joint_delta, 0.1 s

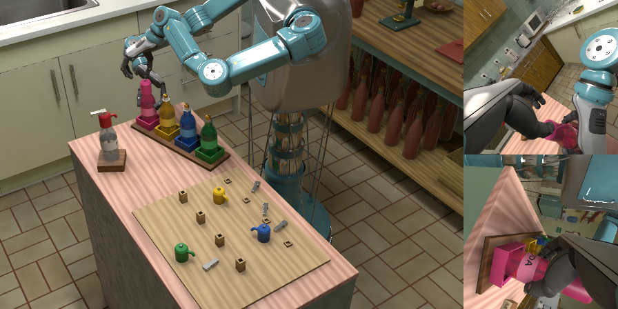R joints 55 9 -45 50 101 -81 -154, 520 21 970, 36 74 -57, -90 43 -1, 47, tips 15 10 124, 21 73 126, 4 72 124. L joints 72 9 -64 90 31 -97 64, 542 4 1091, 0 0 -100, -100 -2 0, 40, tips 16 -21 124, 23 -76 125, 6 -76 125. Torso joints 397. Base. Camera 602 1689 2098, -17 -75 -63, -98 22 0

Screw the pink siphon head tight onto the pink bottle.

R500500500500500500500485t502529495i500485496m500489497 L475528497543496497506493t500497500i500504500m500504500 B500500500
